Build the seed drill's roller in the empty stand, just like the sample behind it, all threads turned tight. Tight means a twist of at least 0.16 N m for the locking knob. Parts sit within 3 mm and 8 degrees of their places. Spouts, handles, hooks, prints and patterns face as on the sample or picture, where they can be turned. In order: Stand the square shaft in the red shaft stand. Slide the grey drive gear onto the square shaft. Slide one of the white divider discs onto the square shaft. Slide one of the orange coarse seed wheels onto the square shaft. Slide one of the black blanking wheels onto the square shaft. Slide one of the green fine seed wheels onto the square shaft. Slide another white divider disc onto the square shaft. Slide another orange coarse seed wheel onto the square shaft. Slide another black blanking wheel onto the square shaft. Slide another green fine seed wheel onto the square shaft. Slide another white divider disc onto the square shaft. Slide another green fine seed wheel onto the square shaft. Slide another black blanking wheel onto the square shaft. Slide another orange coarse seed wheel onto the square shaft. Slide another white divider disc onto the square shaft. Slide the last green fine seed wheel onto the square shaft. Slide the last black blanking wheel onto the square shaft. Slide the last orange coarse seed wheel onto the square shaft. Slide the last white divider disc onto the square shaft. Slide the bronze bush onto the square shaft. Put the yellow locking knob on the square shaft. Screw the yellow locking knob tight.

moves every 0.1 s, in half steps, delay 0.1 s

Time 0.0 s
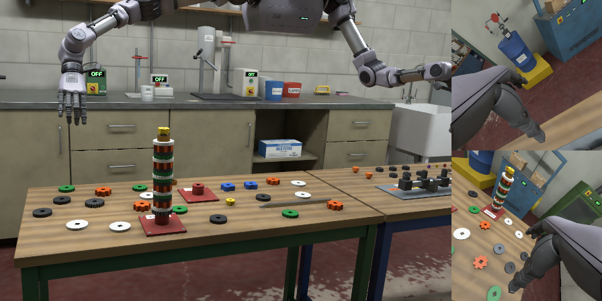C514 R386558573500600500535500406096t515488623i526605624m505606625r484606622l460602603e425467640 L704558596500600500465500594096t515512623i526395624m505394625r484394622l460398603e650517684

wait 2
Lr501511501l500502501
Lr504542494l505524507
Lr505563467l511553495
Lr504552447l512561467
Lr501524456l507540453
Lr500504478l502511465
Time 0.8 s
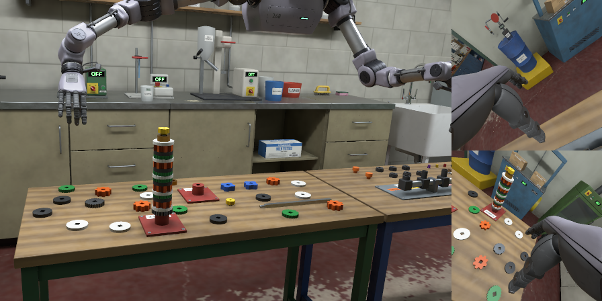C514 R386558573500600500535500406096t515488623i526605624m505606625r484606622l460602603e425467640 L704558596500600500465500594096t515512623i526395624m505394625r489460581l473460587e650517684

Lr500501493l499498484
Lr500500495l500499494
B499498500
Lr500499498 B498492502
Ll500500499 B496483504
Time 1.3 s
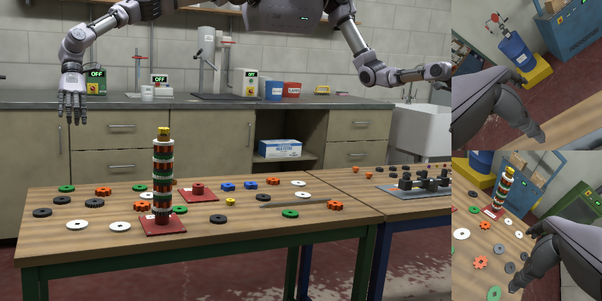C514 R386558573500600500535500406096t515488623i526605624m505606625r484606622l460602603e424467640 L704558596500600500465500594096t515512623i526395624m505394625r489460566l473463560e649517684

B494474506
B492466507
B490458509
B489451511
B487444512
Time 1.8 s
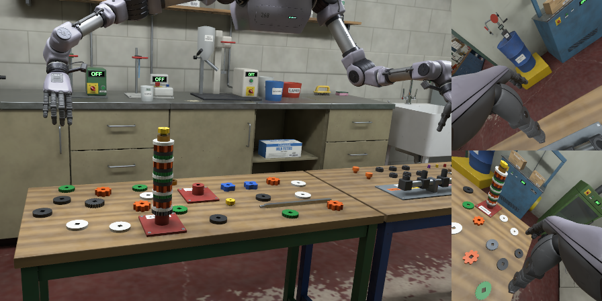C514 R373558566500600500538500407096t515488623i526605624m505606625r484606622l460602603e408467634 L690558597500600500462500593096t515512623i526395624m505394625r489460566l473462560e631517684

B486439513
B485435514
B484432515
B483429515
B483428516
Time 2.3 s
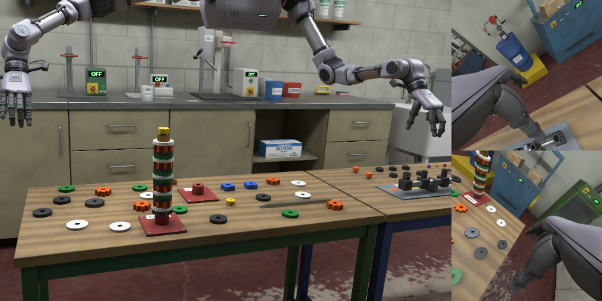C514 R346558553500600500542500409096t515488623i526605624m505606625r484606622l460602603e376467621 L661558599500600500458500591096t515512623i526395624m505394625r489460566l473462560e597517683

B484428516
B484430515
B484431515
B484432515
B485436514
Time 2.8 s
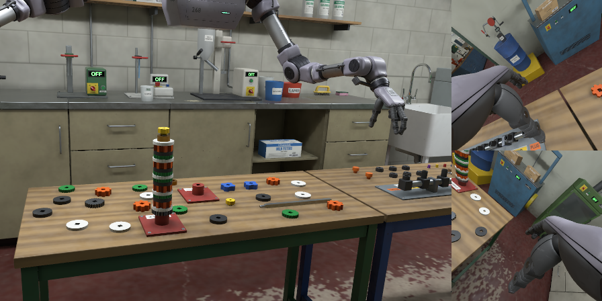C514 R317558536500600500547500412096t515488623i526605624m505606625r484606622l460602603e344467606 L629558600500600500453500588096t515512623i526395624m505394625r489460566l473462560e561517681

B487442512
B488448511
B490455510
B491462509
B493470507
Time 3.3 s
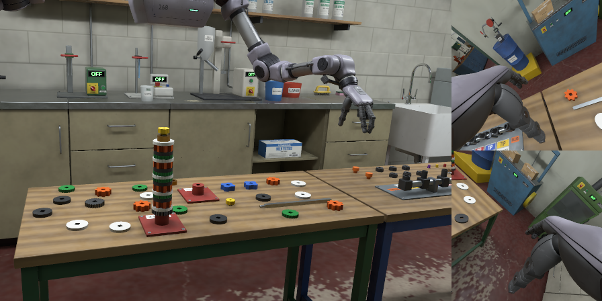C514 R296558522500600500551500414096t515488623i526605624m505606625r484606622l460602603e322467594 L605558599500600500449500586096t515512623i526395624m505394625r489460566l473462560e535517677

B494478505
B497487502
hold
hold
hold
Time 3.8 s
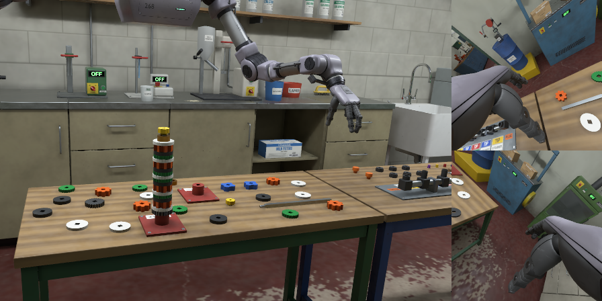C514 R290558518500600500552500414096t515488623i526605624m505606625r484606622l460602603e316467592 L598558599500600500448500586096t515512623i526395624m505394625r489460566l473462560e529517676

hold
hold
hold
R500502500 L500502500
R500510500e500510500 L500510500e500510500
R500526500e500524500 L500526500e500526500
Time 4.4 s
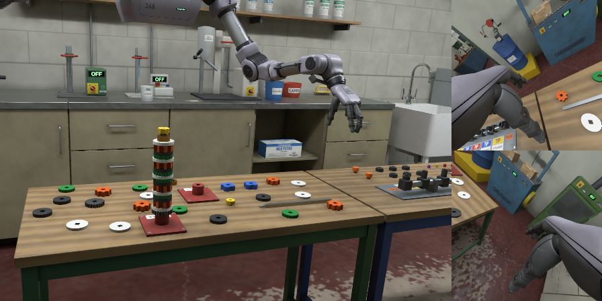C514 R290558518500600500552500414096t515488623i526605624m505606625r484606622l460602603e316468592 L599558599500600500448500586096t515512623i526395624m505394625r489460566l473462560e529517676

R500542500e500542500 L500542500e500542500
R500554500e503556499 L500554500e498548499
R500556500e506562499 L500556500e498546499
R500550500e504554501 L500550500e498544499
R498544499e500546500 L500544500e500544500
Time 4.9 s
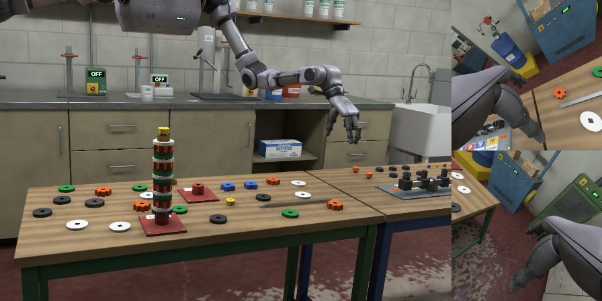C514 R290569518500600500552500414096t515488623i526605624m505606625r484606622l460602603e317479592 L598569599500600500448500586096t515512623i526395624m505394625r489460566l473462560e529526676

R498542499e500542500 L500542500e500546500
R500542500e500542500 L500542500e502544501
R500542500e500542500 L500542500e500544500
R500540500e498540499 L500540500e500542500
R500534500e496530499 L500532500e502542501
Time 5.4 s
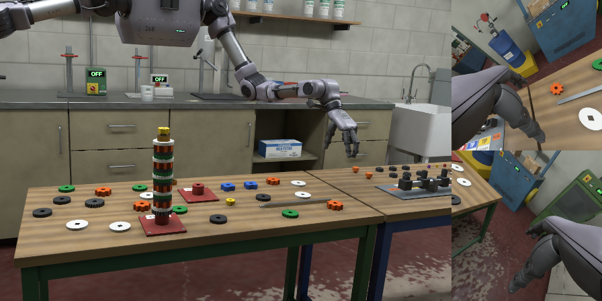C514 R290581518500600500552500414096t515488623i526605624m505606625r484606622l460602603e317492592 L598581599500600500448500586096t515512623i526395624m505394625r489460566l473462560e529540676

R500520500e494516501 L500520500e503532502
hold
hold
hold
hold
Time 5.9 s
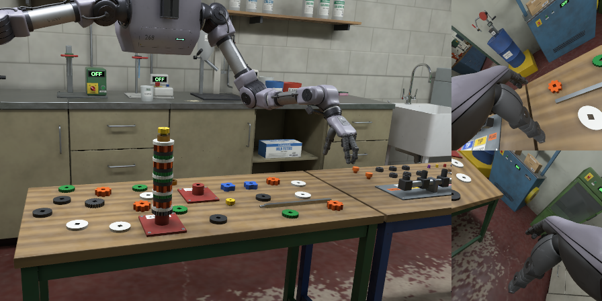C514 R290585518500600500552500414096t515488623i526605624m505606625r484606622l460602603e316494592 L599585599500600500448500586096t515512623i526395624m505394625r489460566l473462560e529544676

hold
R508500496 L493506496t500497501i500503501m500504500
R519500489 L487512491t500493501i499507501m500507500
R536500471 L472524481t500490501i499510501m500510500
R549502456501498498500 L461532472500502500500t500489501i499510500m500511500
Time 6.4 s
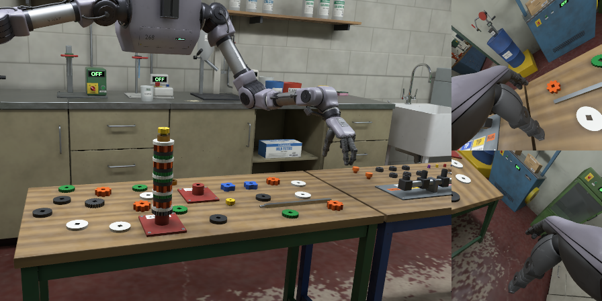C514 R294585516500600500552500414096t515488623i526605624m505606625r484606622l460602603e316493591 L596587597500600500448500586089t515505624i525402626m505401625r489460566l473462560e527545674

R567504437502498497500 L446546459500508500500t500489500i499510500m500511500
R577504429503496495500 L439552451500512500500t500489500i499510500m500511500
R588500427505496496500 L431556449500516500500t500489500i499511500m500511500
R590498431505496496500 L431558449500516500500t500489500i499510500m500511500
R596494437506494494500 L431562449500516500500t500489500i499510500m500511500
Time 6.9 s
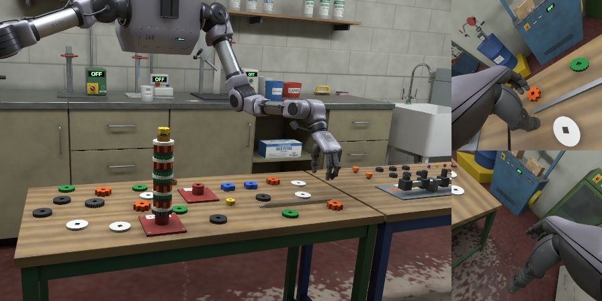C514 R312585501503600504554501416096t515488623i526605624m505606625r484606622l460602603e323504587 L582599586500600500456500590059t515491625i524417626m505416625r489460566l473462560e518548667

R598490448507494493500 L436560452500514500500t500490500i500505500m500505500
R604484459507492493500 L446554459500510500500t500498500i500505500m500505500
R606480472507492493500 L460548470500506500500t500498500i500504500m500503500
R605474487507492493500 L475536483t500498499i500503499
R609468499508492491500 L487524491t501487498i499507499m500506499r500500498l500500498
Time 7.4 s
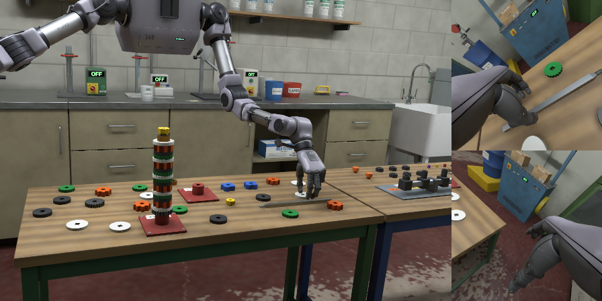C514 R341581490510599512560503420096t515488623i526605624m505606625r484606622l460602603e336514579 L568613576500600501465499594039t515481624i523427626m505426625r489460566l473462560e508547657

R602464513508492491500 L497512498t500498500i500501500m500501500r500499500l500500501
R604462524509492490500 Lt500496500i500503500m500503500r500500499l500500499
R600460534509492490500 Lt499505501i500497501m500498501r500500501l500500501
R597458539511492488500 Li500498500
R592456545511490488500 Lm500498500
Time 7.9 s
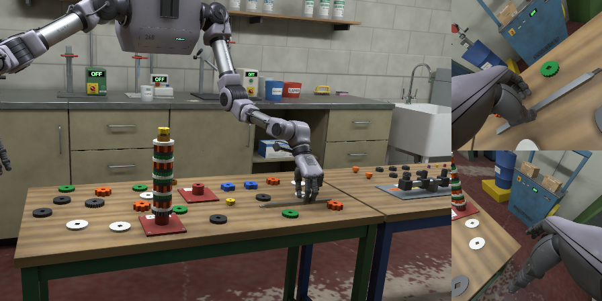C514 R367571496516597520566505425096t515488623i526605624m505606625r484606622l460602603e332514583 L567615575500600500465500594035t515478624i523428626m505428626r489460566l473462559e508547657

R592454550509490490500
R588454552511492491500
R587454554511494491500
R588454555509492490500
R587454556508492491500
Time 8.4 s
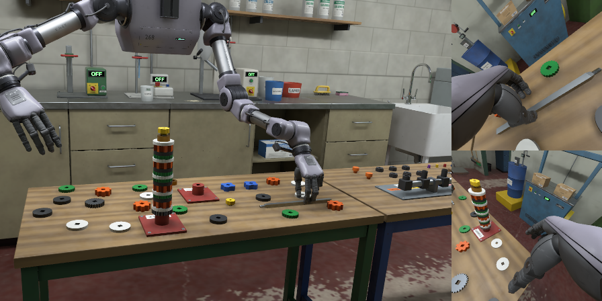C514 R390559510522593529571505430096t515488623i526605624m505606625r484606622l460602603e328511586 L567615575500600500465500594037t515479624i523427625m505427625r489460566l473462560e508547657

R588454555507494493500
R590454553507494493500
R593454548506494492500
R592456543504496493500
R584464533505498496500
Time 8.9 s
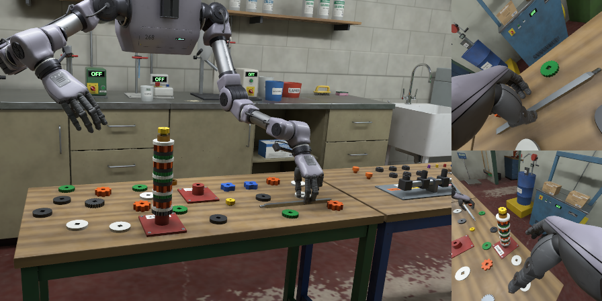C514 R413547523526590535575505434096t515488623i526605624m505606625r484606622l460602603e334519585 L567615575500600500465500594037t515479624i523427625m505427625r489460566l473462560e508547657

R574470523504498498500
R554480512
R533488505
hold
R506498499
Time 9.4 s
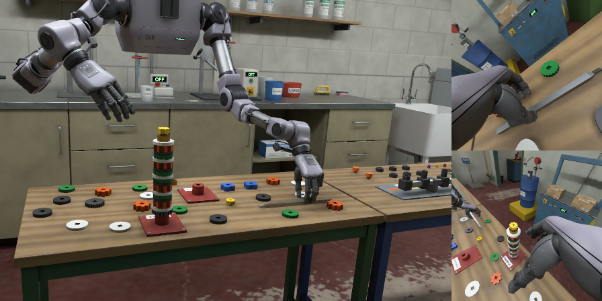C514 R426542526526589537575505435096t515488623i526605624m505606625r484606622l460602603e348529584 L567615575500600500465500594037t515479624i523427625m505427625r489460566l473462560e508547657

hold
R500500500
hold
hold
L497500501
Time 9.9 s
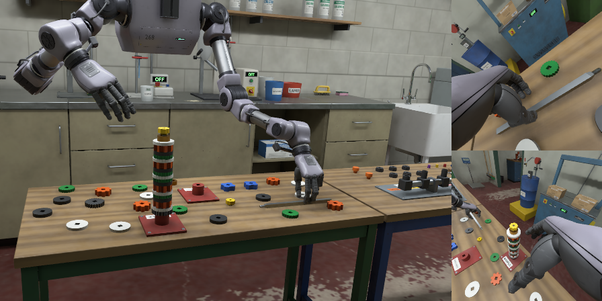C514 R426542526526589537575505435096t515488623i526605624m505606625r484606622l460602603e348530584 L567615575500600500465500594037t515479624i523427625m505427625r489460566l473462560e508547657

L492502502
L489504502
L488504504
L491502503
L492504502500502500500
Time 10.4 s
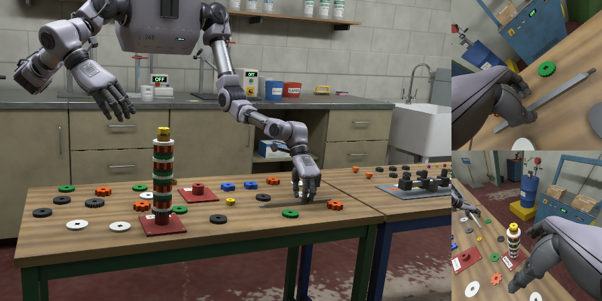C514 R426542526526589537575505435096t515488623i526605624m505606625r484606622l460602603e348529584 L565615576500600500465500594037t515479624i523427625m505427625r489460566l473462560e506548658

L497508501
L500510500
L502510501
L500508500
L501508498
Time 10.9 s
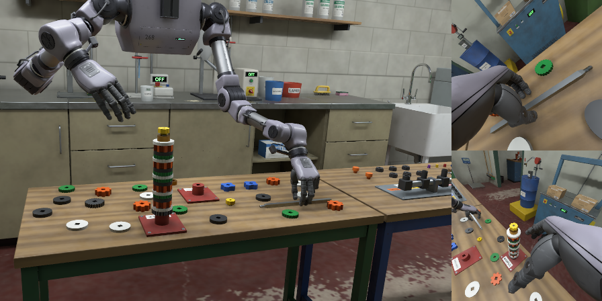C514 R426542526526589537575505435096t515488623i526605624m505606625r484606622l460602603e348529584 L564618576500600500466500594037t515479624i523427625m505427625r489460566l473462560e506548657

L501510498
L500510500
L500508500
L499510502
L499500502
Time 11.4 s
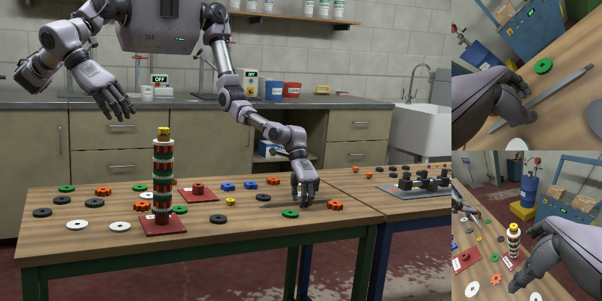C514 R426542526526589537575505435096t515488623i526605624m505606625r484606622l460602603e348529584 L565619576500600500466500594038t515480625i523428625m505427625r489460566l473462560e507548657

hold
hold
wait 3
Lt500496500i500502500m500503500
Lt500494500i500505500m500505500
L500502500m500505500
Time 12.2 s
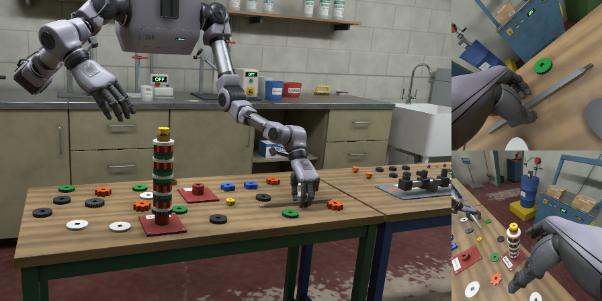C514 R426542526526589537575505435096t515488623i526605624m505606625r484606622l460602603e348529584 L564619576500600500466500594032t515477625i523429625m505430625r489460566l473462560e506548657

Lt500495500i500505500m500505500
Lt500495500i500505500m500505500
Lt500494500i500505500m500505500
Lt500494500i500505500m500505500
Lt500493499i500505500m500505500
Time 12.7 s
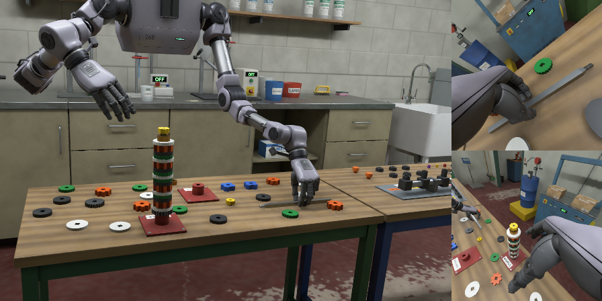C514 R426542526526589537575505435096t515488623i526605624m505606625r484606622l460602603e348529584 L564619576500600501466499594021t515473625i522437625m505437625r489460566l473462560e506548657

Lt500492499i500505500m500505500
L500502500t500493499i500505500m500505500
Lt500494500
Lt501490497i500504498m500504498r500500499l500500499
Lt502480492i499508496m500508495r500500497l500500497
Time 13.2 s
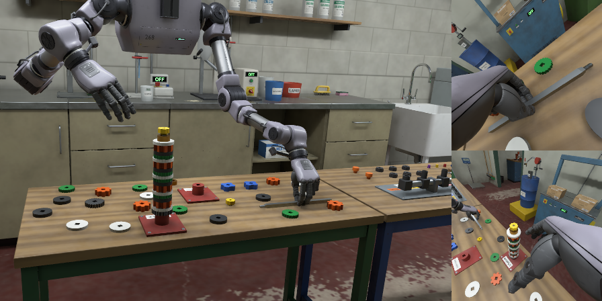C514 R426542526526589537575505435096t515488623i526605624m505606625r484606622l460602603e348530584 L564619576500600501466499594009t515467625i521443625m505443626r489460566l473462559e507548657

Lt503477491i499510496m500510495
Lt503478491i499510496m500510495r500500497
Lt504474489i499512495m500512494r500500497l500500498
Lt504475489l500500498
Lr500500497l500500498
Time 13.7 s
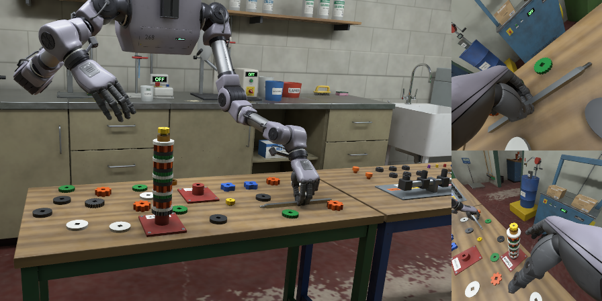C514 R426542526526589537575505435096t515488623i526605624m505606625r484606622l460602603e348529584 L564619576500600500466500594006t515465624i521443624m505443625r489460561l473462555e507548657

Lt503476490r500499497l500500498
hold
Lt503478491i499511496m500511494r500499497l500499498
L500498500
L500490500t503479492i499510496m500510495r500499498l500499498
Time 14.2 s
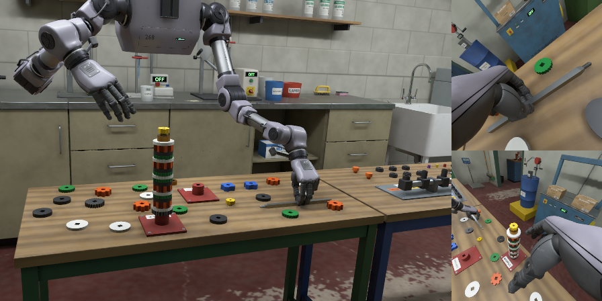C514 R426542526526589537575505435096t515488623i526605624m505606625r484606622l460602603e348529584 L564619576500600500466500594006t515465624i521443625m505443625r488459557l473462553e507548657

L497480501t503480492
L493466500499500502500r500499499l500499499
L482456502497500505500
L468448505494500513500
L457444507492500523500
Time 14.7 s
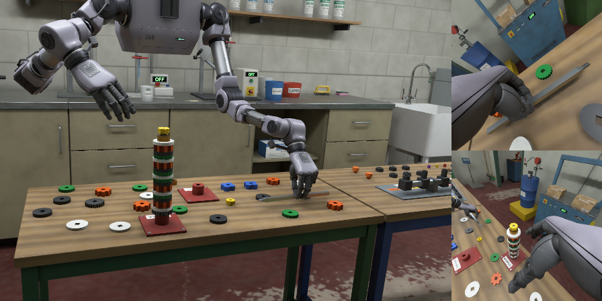C514 R426542526526589537575505435096t515488623i526605624m505606625r484606622l460602603e348529584 L562612576498600499466500594006t515465624i521443625m505443625r488457556l472461551e505549660

L448444509489500531500
L447448510487500534500
L447452510486500539500
L450458510485500540500
L454464508486502539500
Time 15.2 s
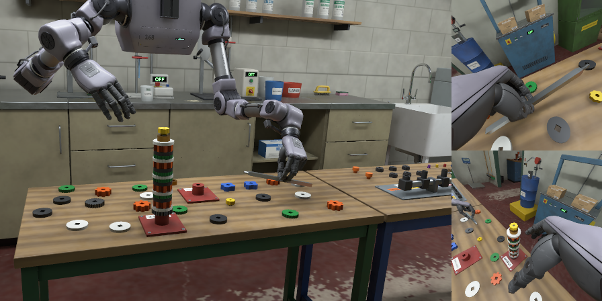C514 R426542526526589537575505435096t515488623i526605624m505606625r484606622l460602603e348529584 L546598579467593487465501594006t515465624i521443625m505443625r488457555l472461551e503553670

L456468509485502540500
L456470509485500540500
L456472509485500540500
L456474509486500539500
L457476507484500538500
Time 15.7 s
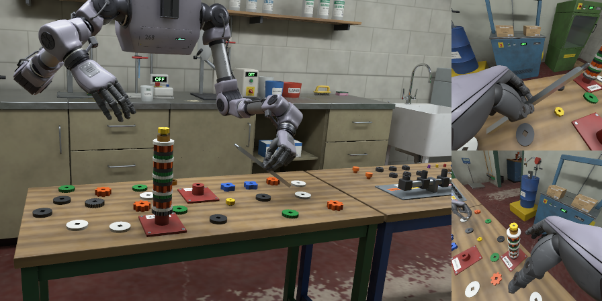C514 R426542526526589537575505435096t515488623i526605624m505606625r484606622l460602603e348529584 L533590581438575476465501594006t515465624i521443625m505443625r488457555l472461551e505555679

L457478507484500538500
L454478508485500540500
L451480508485500540500
L451480508485500540500
L448482509484500538500
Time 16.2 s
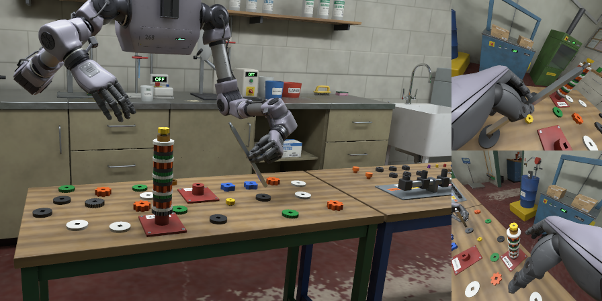C514 R426542526526589537575505435096t515488623i526605624m505606625r484606622l460602603e348529584 L520583582417546468465502594006t515465624i521443625m505443625r488457555l472461551e505555687

L447482508484500538500
L439484507484500538500
L433484510486502539500
L423484511486502539500
L413486511487500534500
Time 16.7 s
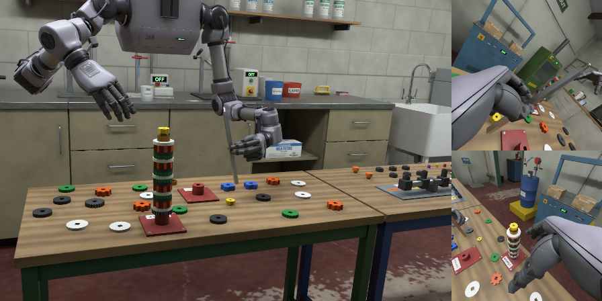C514 R426542526526589537575505435096t515488623i526605624m505606625r484606622l460602603e348530584 L503578584407512465465502594006t515465624i521443625m505443625r488457555l472461551e497557692

L410490512489500527500
L416498511492500519500
L428506510
L449510507
L471514504
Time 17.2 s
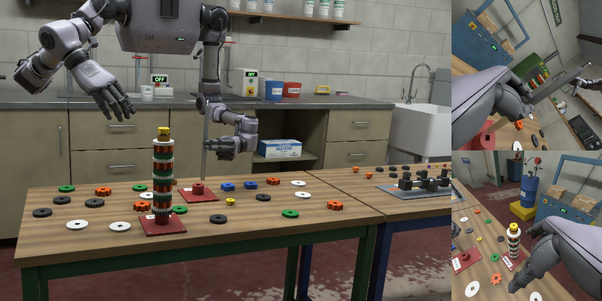C514 R426542526526589537575505435096t515488623i526605624m505606625r484606622l460602603e348530584 L484577587407497464464503593006t515465624i521443625m505443625r488457555l472461551e481558695

L487512501
L497508501
hold
hold
hold
